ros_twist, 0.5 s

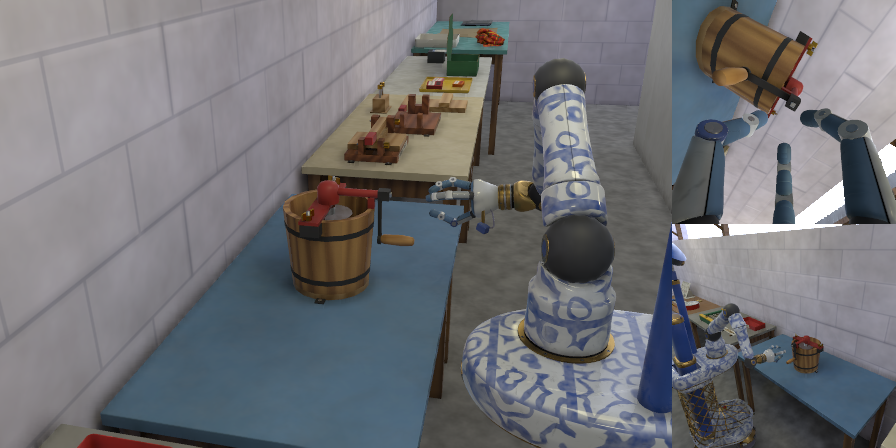R 339 -422 245, 99 0 -13, 13 -3 99, 44, tips 0 -30 147, 26 15 146, -26 15 146. Base. Camera 191 1034 814, 24 -89 -40, -97 -25 -2

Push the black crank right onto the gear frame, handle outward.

finished: true
